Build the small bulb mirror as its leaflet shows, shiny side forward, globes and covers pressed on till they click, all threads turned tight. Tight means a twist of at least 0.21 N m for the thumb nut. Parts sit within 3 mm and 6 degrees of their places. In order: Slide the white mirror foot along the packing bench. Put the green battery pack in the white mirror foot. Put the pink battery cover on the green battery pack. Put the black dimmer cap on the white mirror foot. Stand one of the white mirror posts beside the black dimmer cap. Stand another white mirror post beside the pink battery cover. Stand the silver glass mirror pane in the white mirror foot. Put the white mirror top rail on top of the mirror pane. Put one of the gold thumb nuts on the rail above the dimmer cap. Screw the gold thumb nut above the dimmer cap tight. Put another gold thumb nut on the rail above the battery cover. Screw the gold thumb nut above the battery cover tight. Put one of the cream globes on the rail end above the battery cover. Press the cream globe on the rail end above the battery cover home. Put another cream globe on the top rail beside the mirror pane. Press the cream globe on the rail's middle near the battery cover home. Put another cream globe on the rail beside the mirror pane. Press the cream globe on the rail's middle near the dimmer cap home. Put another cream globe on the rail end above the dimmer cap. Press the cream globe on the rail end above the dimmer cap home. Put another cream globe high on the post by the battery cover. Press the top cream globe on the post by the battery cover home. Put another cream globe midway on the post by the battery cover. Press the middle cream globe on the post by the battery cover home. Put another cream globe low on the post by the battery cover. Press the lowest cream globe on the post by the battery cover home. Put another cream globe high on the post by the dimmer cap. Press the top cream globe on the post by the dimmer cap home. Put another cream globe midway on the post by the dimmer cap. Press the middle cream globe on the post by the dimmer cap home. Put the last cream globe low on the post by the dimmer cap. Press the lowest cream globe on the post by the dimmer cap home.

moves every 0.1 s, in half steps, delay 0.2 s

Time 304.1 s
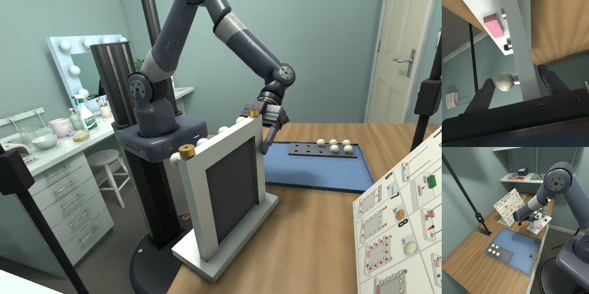C525 R511567388449562441578505437079e492464441

R547450556505504491500
R550464558511506485500
R555484560517508478500
R559502564519510473460
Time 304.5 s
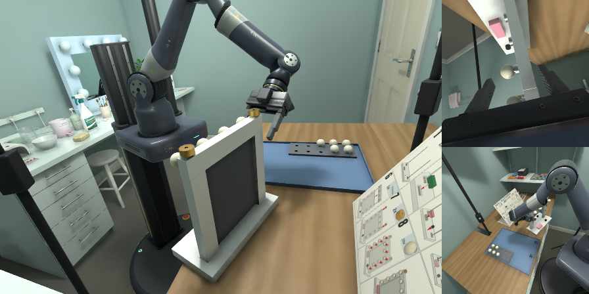C525 R518559396450565443577503436079e490461446

R561516564521510472500
R563524563522510469500
R562530561522510469500
R562534561522510469500
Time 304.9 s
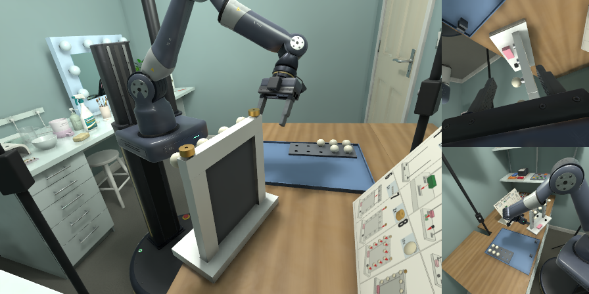C525 R531559410460580456573499431067e490459451

R562536561522510469500
R561536559522510469500
R560538557522510469500
R560540557522510469500
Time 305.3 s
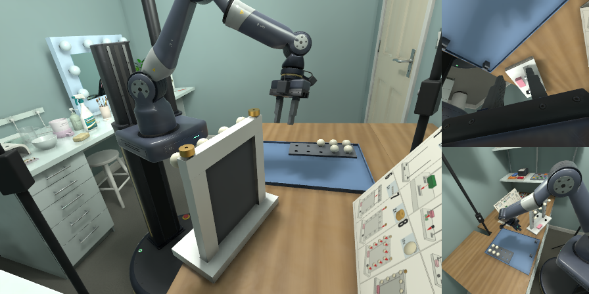C525 R545566424476593472566495425039e492461453

R562542557522510469500
R559542554522510469500
R559544554522510469500
R561544553522510469500
